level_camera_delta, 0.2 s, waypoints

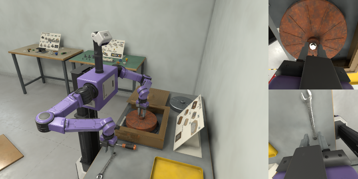R -129 854 767, 0 100 -1, -92 0 38, 32. L 88 830 1131, 0 100 0, 82 0 -58, 32. Base. Camera 941, 2 47 88, 100 -3 0

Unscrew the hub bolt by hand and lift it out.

R500500500 L499500501500500500468 B500500500
